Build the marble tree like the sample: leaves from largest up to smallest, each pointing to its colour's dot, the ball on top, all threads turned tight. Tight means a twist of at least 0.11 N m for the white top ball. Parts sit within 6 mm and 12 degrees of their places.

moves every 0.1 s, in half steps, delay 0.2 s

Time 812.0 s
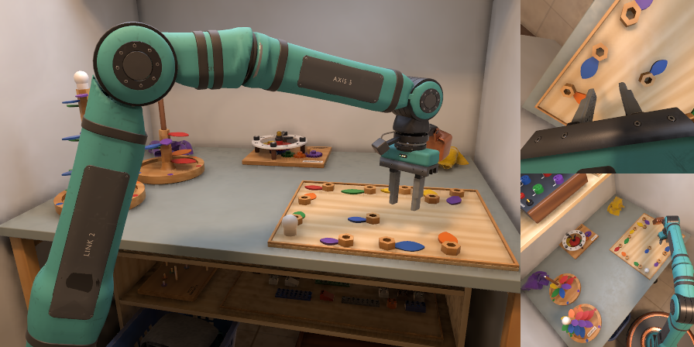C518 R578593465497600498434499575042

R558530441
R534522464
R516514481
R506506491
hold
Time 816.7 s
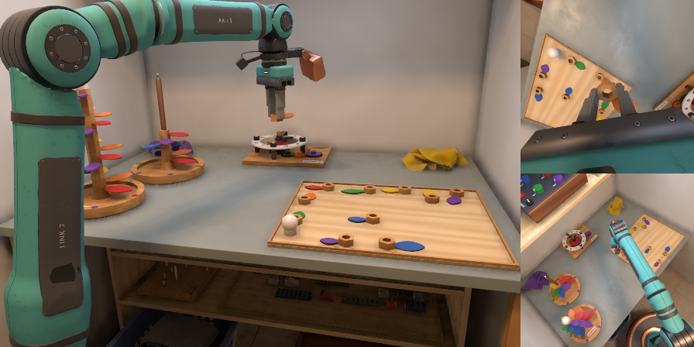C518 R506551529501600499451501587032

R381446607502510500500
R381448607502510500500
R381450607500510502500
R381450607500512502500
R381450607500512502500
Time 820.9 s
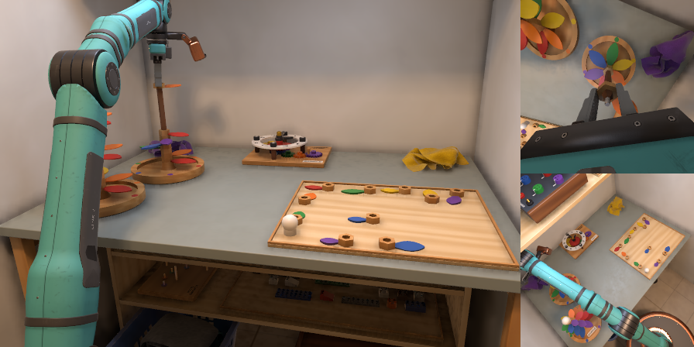C518 R414538607489599497474500596032

R499556496483500560500
R499572496483500560500
R501590496484500556500
R501604496489500541500
R501606496
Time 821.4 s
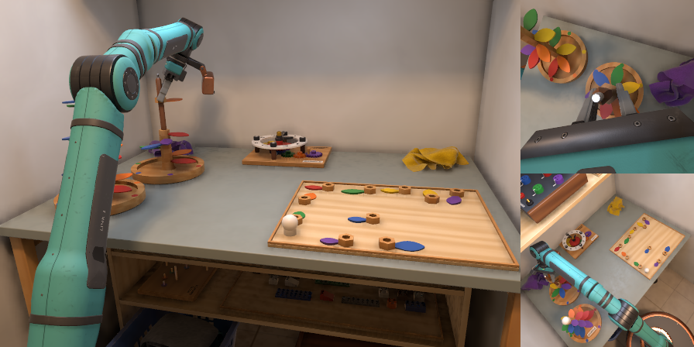C518 R414551607449585486473500596032

R501590496
R501568496
R501542496
R501522496500500500510
hold
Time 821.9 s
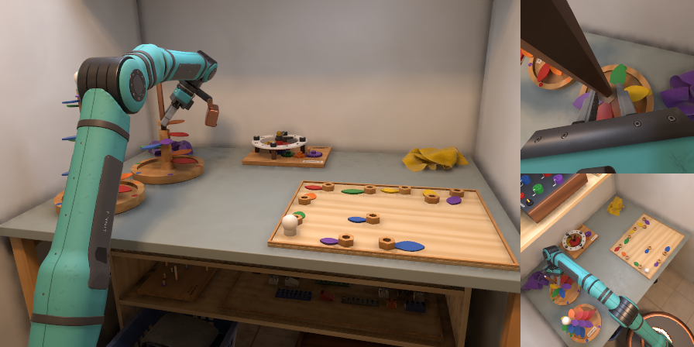C518 R414570607438577483473500596032

hold
hold
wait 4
R498498500
hold
hold
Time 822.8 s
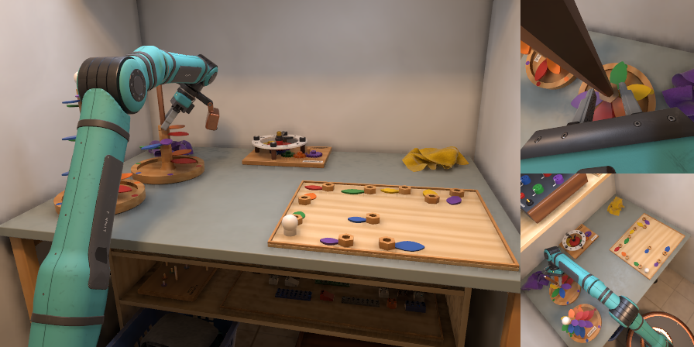C518 R414572607438577483473500596042

hold
hold
R516480503
R536464506
R573456495500504498500
R605462480501508496500
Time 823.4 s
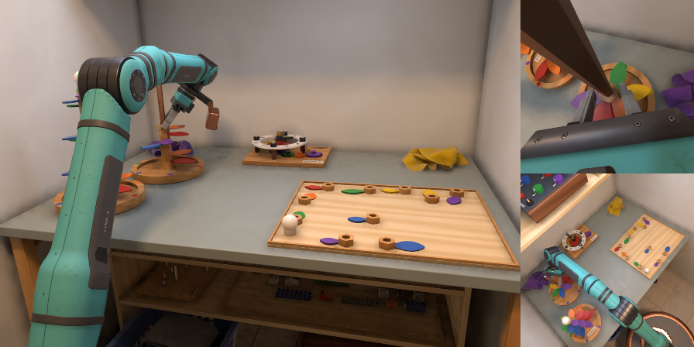C518 R415570607438577483473500596042

R634476459502516492500
R647492444502522490500
R653506435503526488500
R654510431501530486500
R654514429501532484500
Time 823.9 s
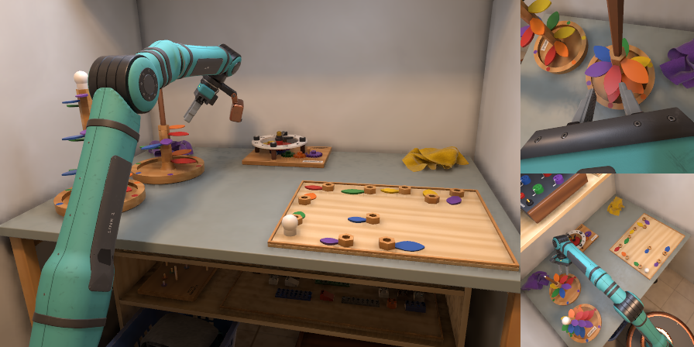C518 R439565601440579489483500598042

R654516429500536482500
R655518427500538482500
R655520427498540481500
R655522427496540479500
R655524427496542479500
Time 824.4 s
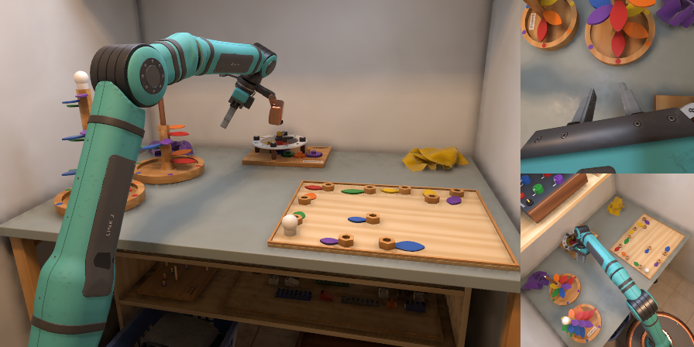C518 R471569587448585504507500600042

R655524425494544478500
R656524423494546478500
R656524423492546480500
R655526425490546479500
R656526423488546479500
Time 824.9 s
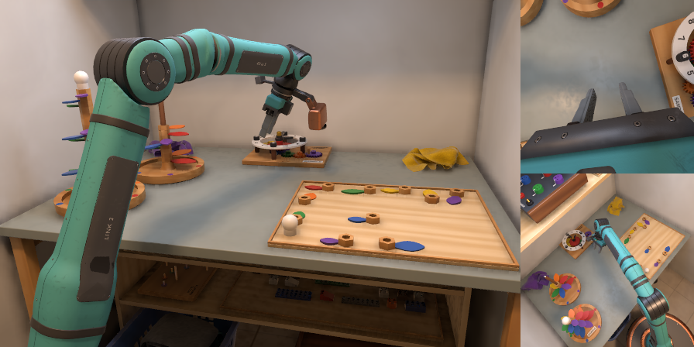C518 R504574572463592515538500593042

R654526421488546481500
R654526421488546481500
R654528421485546483500
R654530421485546484500
R653530418485544484500
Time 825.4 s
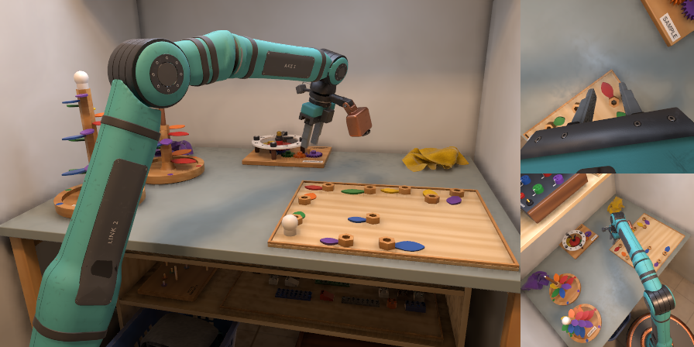C518 R536580556480597517566500575042

R653530418485542486500
R651530418484540488500
R651532418484538490500
R651534418486536491500
R649536418486534491500
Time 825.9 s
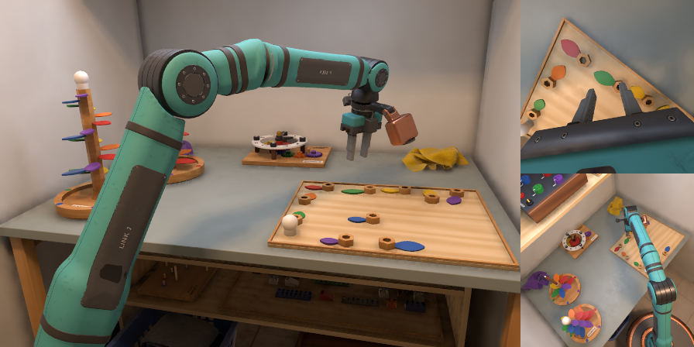C518 R568587539493599510586501552042

R646538419487532493500
R635540425489526496500
R623540431491522496500
R596538445495516497500
R570532460497510497500
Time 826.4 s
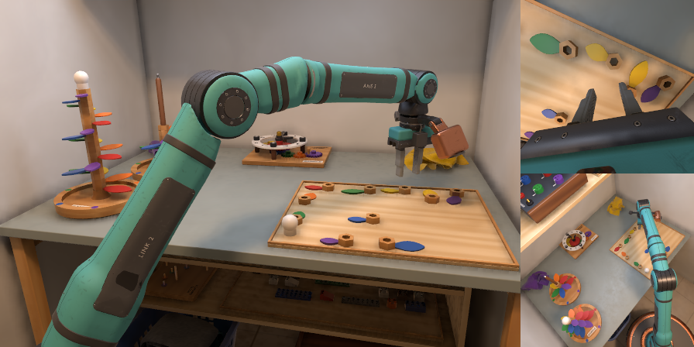C518 R599595523499600502595501531042

R542524476
R521514488
R507506495
hold
hold
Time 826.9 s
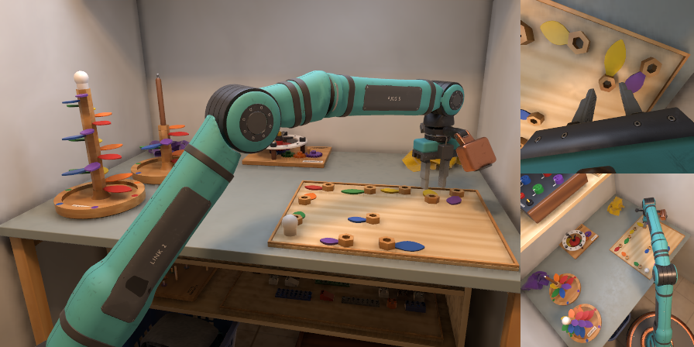C518 R611601517500600500597500525042

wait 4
R496496499
hold
hold
R496516499
R494536499502502498500
R494544499
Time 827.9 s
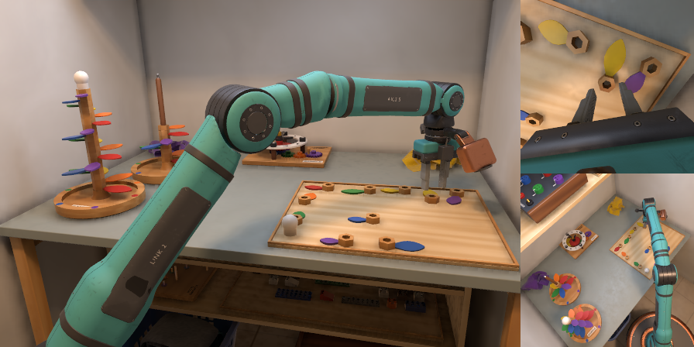C518 R611601517500600499597500525042

R496536499
hold
R498506500500500500488
hold
hold
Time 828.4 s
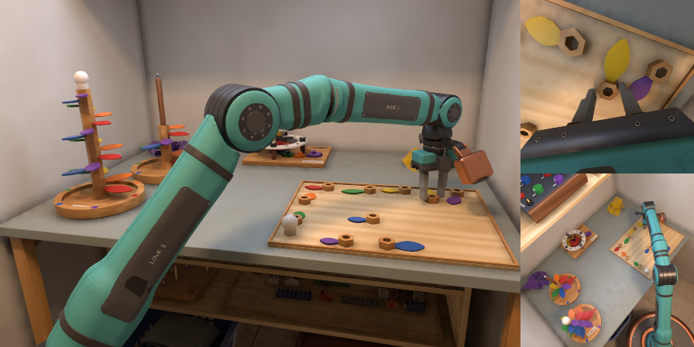C518 R611609517500600500597499525042

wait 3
R489476504
R476454509
R448426522500498500500
R423412535500496500500
R396406547500494500500
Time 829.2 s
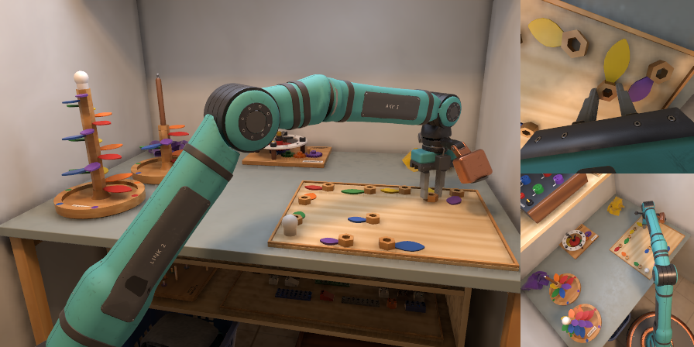C518 R609607517500600500597500525032

R382406554500494500500
R370408560500492500500
R368412562500490500500
R366416563500488500500
R364420563500488500500
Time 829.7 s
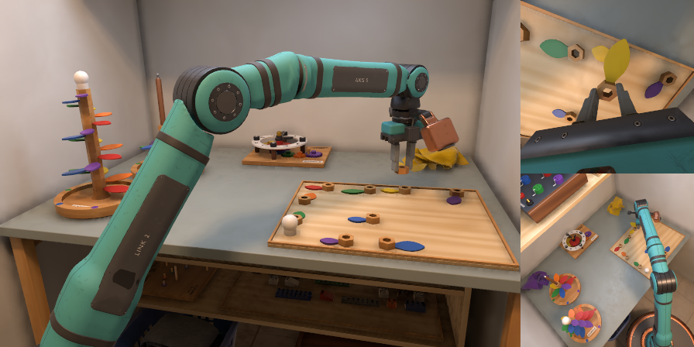C518 R590589527500600500596500528032

R362422562500488500500
R361424564502488500500
R361426564502488502500
R361428564502486502500
R359428566500486502500
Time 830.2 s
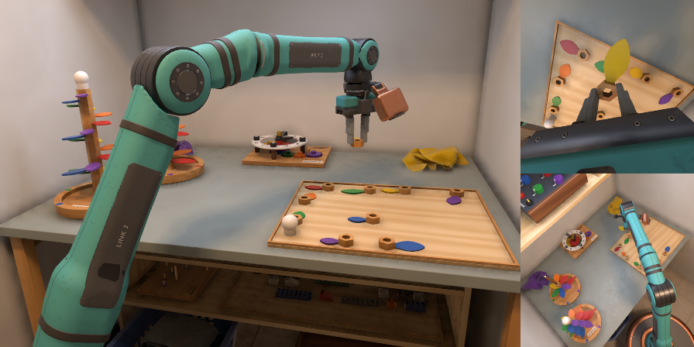C518 R562573540501600500593499536032

R357430565500486500500
R357430565500486500500
R359432566502486500500
R359434566502484502500
R359436568502484502500
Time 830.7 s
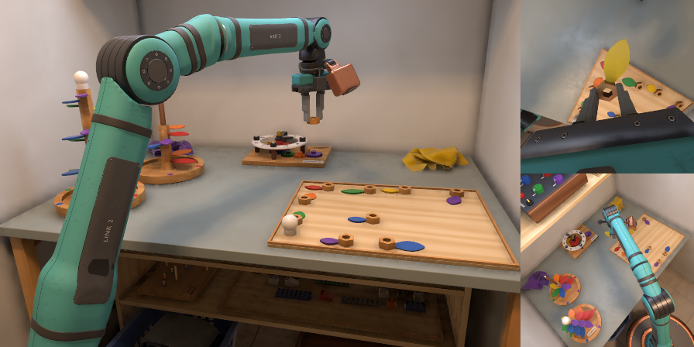C518 R533558554501600500589499545032

R357436567500484502500
R355436567500486500500
R355438567500486500500
R355440567502486500500
R355442567502486500500
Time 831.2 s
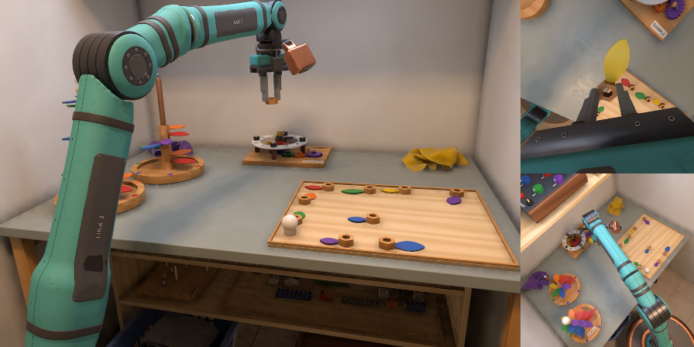C518 R504545568501600500584500554032

R355444567502486502500
R355444567500486502500
R355446567500488502500
R354448569500488500500
R352450568502488500500
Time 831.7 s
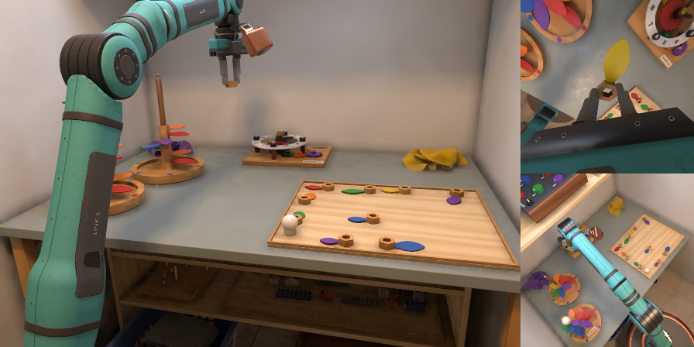C518 R474534582501600500578499562032

R352454568502490500500
R353458566502490502500
R361466564500492502500
R373474558500492502500
R396484547
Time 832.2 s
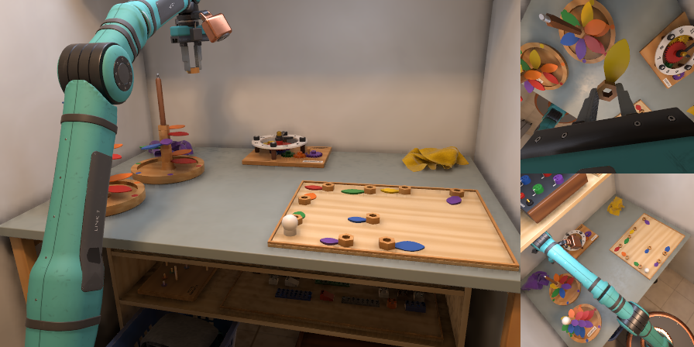C518 R443524596501600500573499568032

R421492536
R450498522
R473500513
hold
R496498499
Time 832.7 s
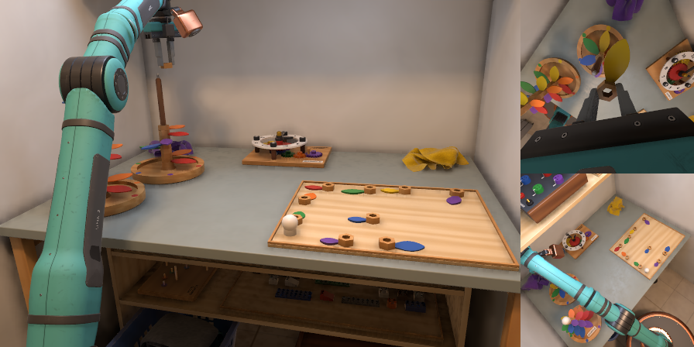C518 R422521607501600500571499571032

hold
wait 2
R501498496
R503500495
hold
hold
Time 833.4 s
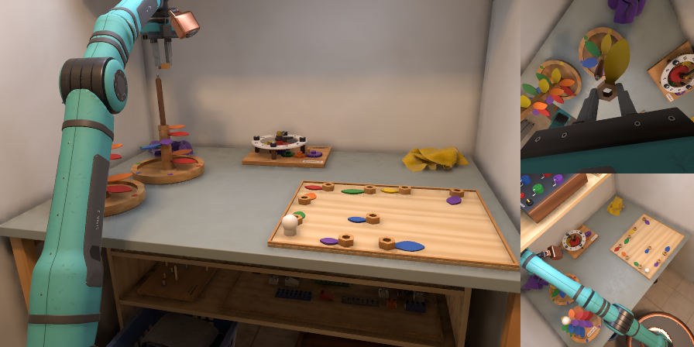C518 R421521607500600500571500571032

hold
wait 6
R478506499500498500500
R457514501
R455526500
R474534498
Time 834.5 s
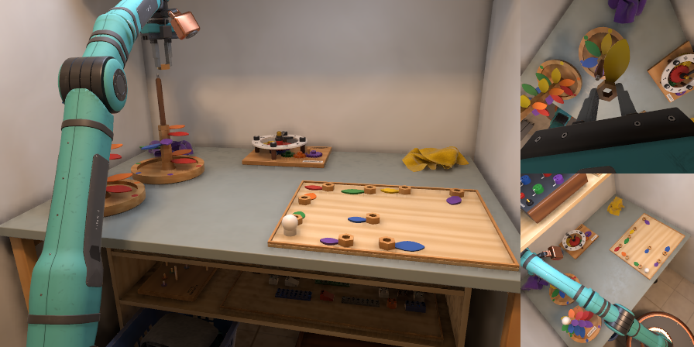C518 R420522607500600500570500571032

R493538496
R501538496
R500540498
R500544498503500503500
R500546498515500514500
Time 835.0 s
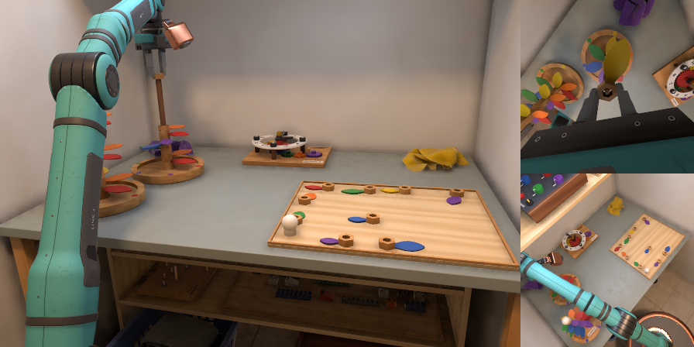C518 R415530607500600500570500571032

R500548498527500526500
R500546498537500537500
R500544498542500542500
R500548498544500544500
R500554498544500544500
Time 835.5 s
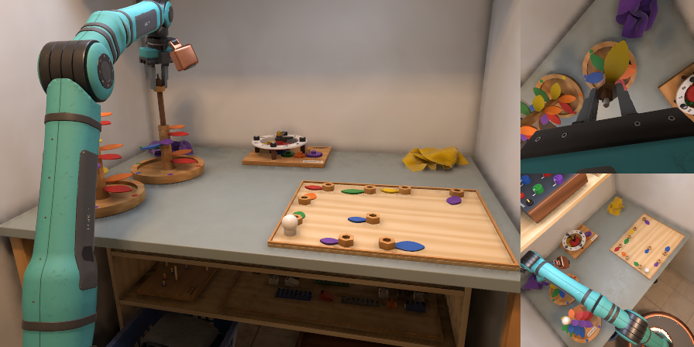C518 R414540608486598514570500572032

R500572498544500544500
R500588498542502542500
R500592498531502529500
R500584498
R500566498
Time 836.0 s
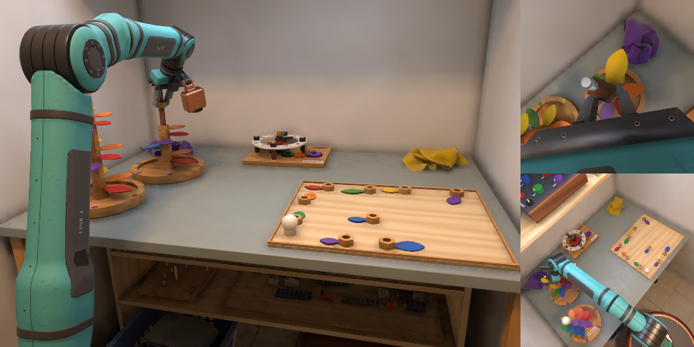C518 R414555608457580542570500572032

R500550498
R500530498
R500514498500500500510
hold
hold
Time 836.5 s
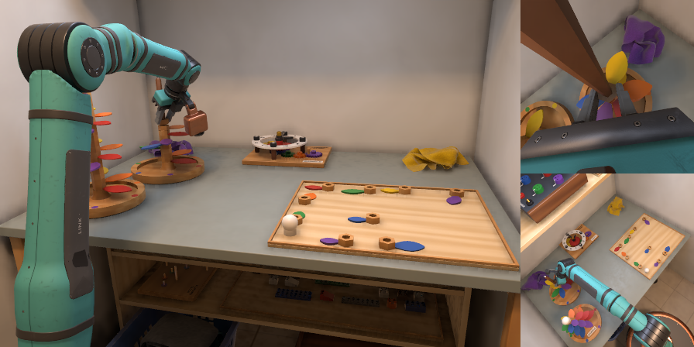C518 R414567608454576546570500571032

hold
R498498498
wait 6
R516490483
R536484465
R570484443498500498500
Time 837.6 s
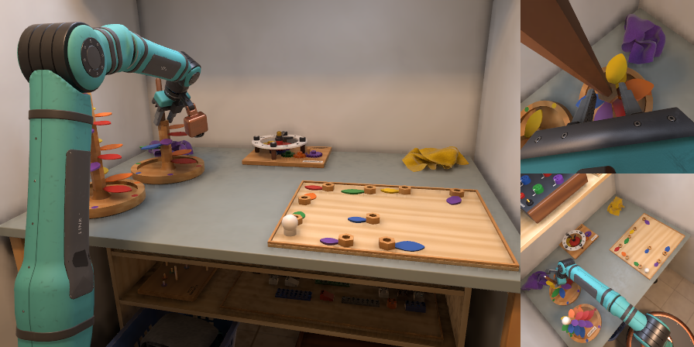C518 R414567608454576545570500571042

R597490431497498497500
R626502427493498492500
R643512426490498490500
R653518429488498487500
R654522429486496487500
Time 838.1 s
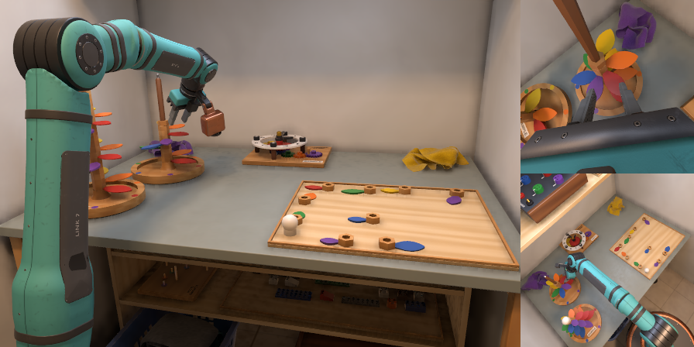C518 R432566596456578544570499572042

R656526429485496484500
R656526429483496482500
R658528432483496482500
R658528432482496480500
R660530432482496480500
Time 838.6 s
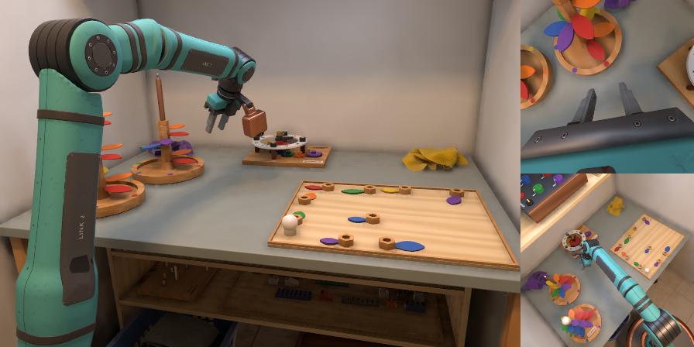C518 R464571582463586535568500574042

R658530432482496480500
R658530432482496480500
R658532434482496478500
R659534436482496478500
R659534436482494478500
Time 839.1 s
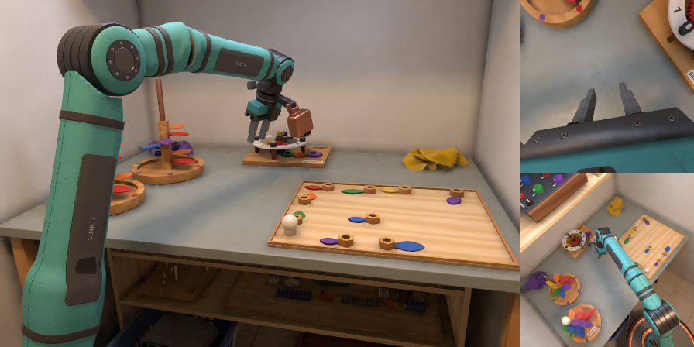C518 R497578568474594523565500576042

R659534436482494480500
R658534434484496480500
R657536436484496480500
R657538436486496481500
R657542438488496481500
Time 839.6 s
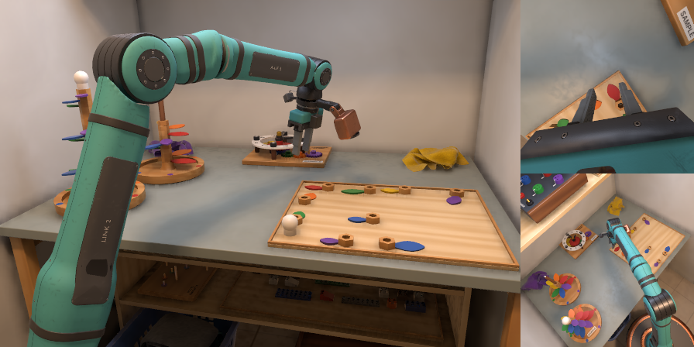C518 R530585555487599510562500578042

R654544439489496483500
R645544443491498486500
R629544450492498488500
R603542461
R574538471
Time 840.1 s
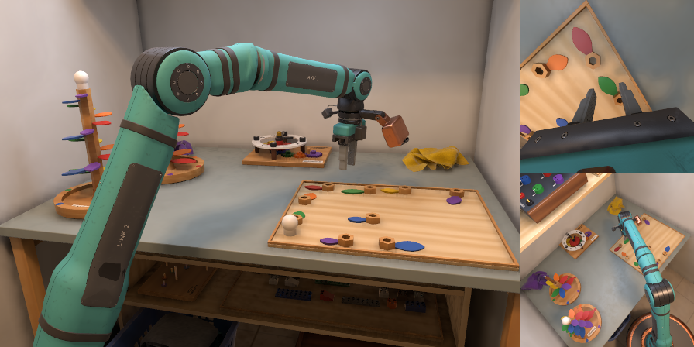C518 R562594543497600502560500580042

R543528483
R521516490498500498500
hold
hold
hold
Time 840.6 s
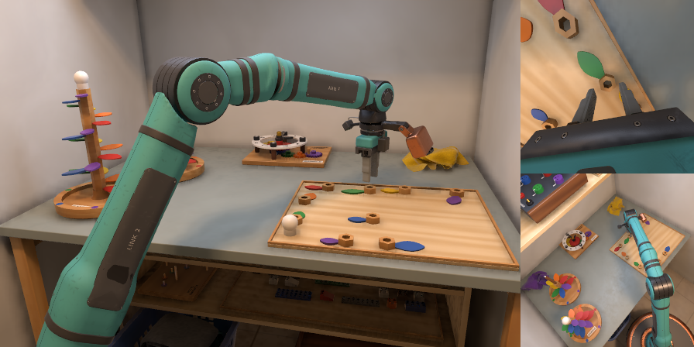C518 R574601538500600500560500580042

R498498500
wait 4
R496496499
hold
hold
R496518501
R496536501
R496546501
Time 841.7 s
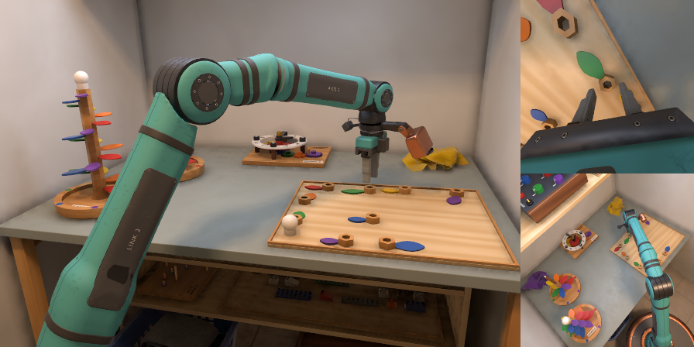C518 R574601538500600500560500580042

R498536500
hold
R498506498500500500488
hold
hold
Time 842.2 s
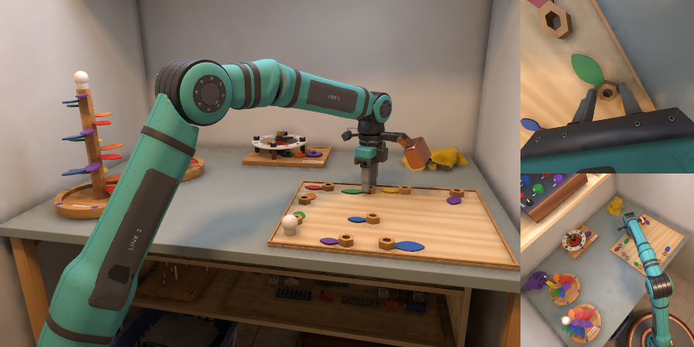C518 R574609538500600500560500580042

hold
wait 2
R494474501
R489446504
R471412510502502498500
R452390516
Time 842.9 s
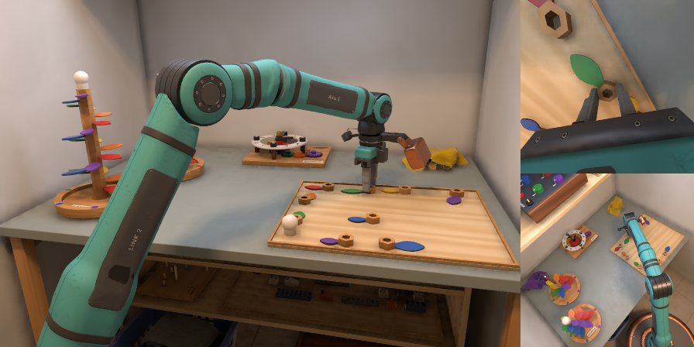C518 R574608538500600500560500580032

R429380528
R410376536500502500500
R395382543
R384390545
R377396547500502500500
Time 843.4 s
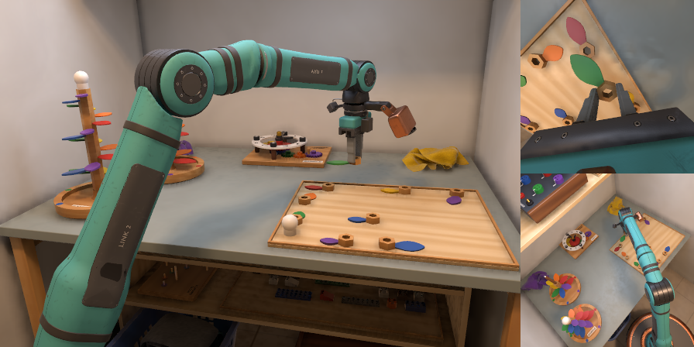C518 R562586543501600501561499579032

R373402548500504500500
R370408552
R368412553500504502500
R366416553500504502500
R364418552502504502500
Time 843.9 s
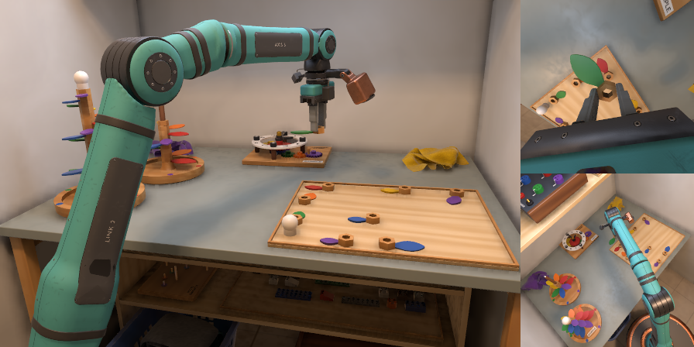C518 R536565554501600500563499578032

R363422554502504500500
R361426554502504500500
R359428556500504500500
R359430556500504502500
R357434557500504502500
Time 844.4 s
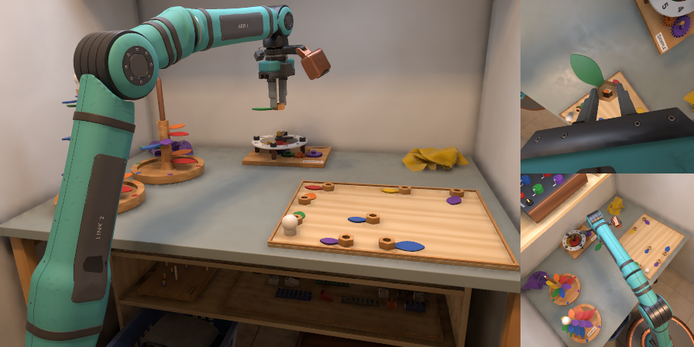C518 R509549565501600501565499576032

R359436557
R357438557502504500500
R355440557
R354444559500504502500
R352446558500504502500
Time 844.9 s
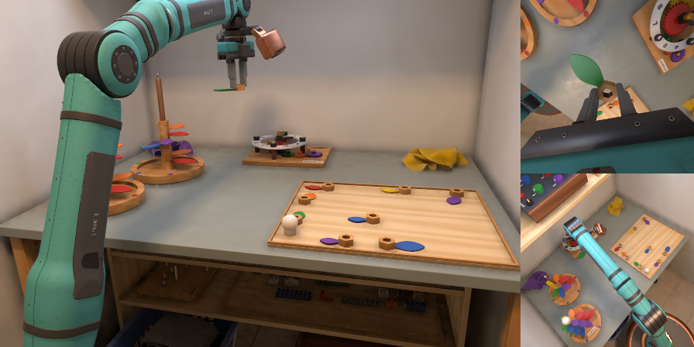C518 R479536577501600500567499574032

R354450561
R352452558
R350454558502502502500
R352460558
R359468557500504502500
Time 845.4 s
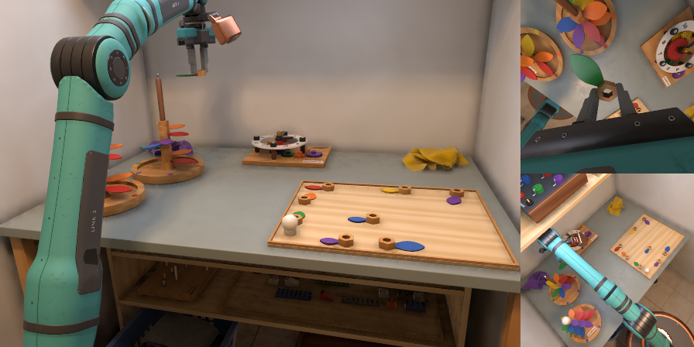C518 R449525590501600500569499572032

R372478552
R395490543500502500500
R420498530
R450500516
R474502509
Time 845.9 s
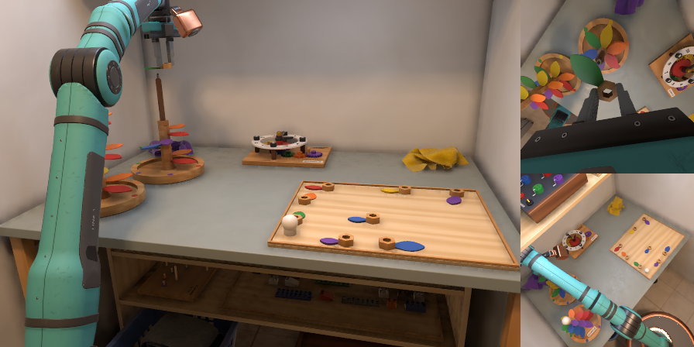C518 R422521601501600500570499571032

hold
R498500500
hold
hold
hold
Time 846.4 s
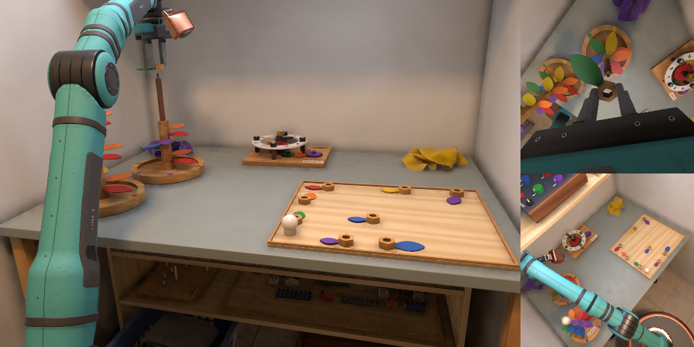C518 R417521603501600500570499571032

hold
R505498497
hold
hold
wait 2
R490508516
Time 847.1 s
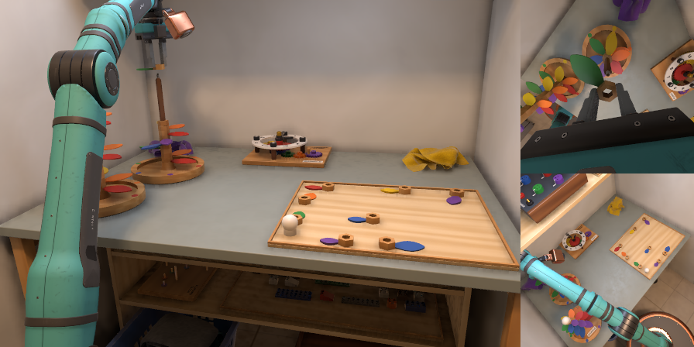C518 R417521603501600500570499571032

R481518533500500502500
R481530533
R488538520
R498536502
R501536496
R501540496
